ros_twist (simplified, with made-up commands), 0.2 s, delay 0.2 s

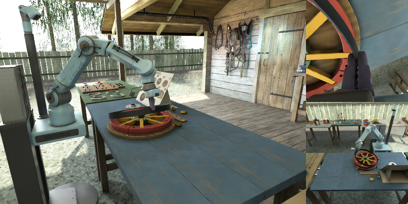R 479 -465 149, 1 -29 -96, -2 -96 29, 2. Base. Camera 94 -1268 413, 42 87 -25, 90 -44 -3

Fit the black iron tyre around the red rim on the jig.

twist: {linear: {x: 0.000, y: -0.010, z: -0.022}, angular: {x: 0.07, y: 0.00, z: 0.00}}
gripper: {position: 0.000}
cmd_vel: {linear: {x: 0.000, y: 0.000}, angular: {z: 0.00}}
